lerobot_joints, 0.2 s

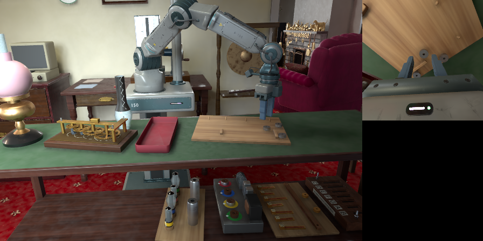R joints -27 55 35 74 -32 61 24, 487 455 72, -2 0 -100, -67 74 1, 41. Torso joints 495. Base. Camera 1424 97 398, -94 4 -33, 5 100 -3
{"j1.pos": -27.0, "j2.pos": 54.8, "j3.pos": 34.9, "j4.pos": 74.3, "j5.pos": -31.6, "j6.pos": 61.1, "j7.pos": 23.6, "grip.pos": 37, "t1.pos": 495.5, "forward.pos": 0.0, "left.pos": 0.0, "turn_left.pos": 0.0}

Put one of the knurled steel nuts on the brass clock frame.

{"j1.pos": -27.4, "j2.pos": 55.4, "j3.pos": 35.6, "j4.pos": 73.6, "j5.pos": -33.1, "j6.pos": 61.4, "j7.pos": 23.8, "grip.pos": 37, "t1.pos": 495.3, "forward.pos": 0.0, "left.pos": 0.0, "turn_left.pos": 0.0}
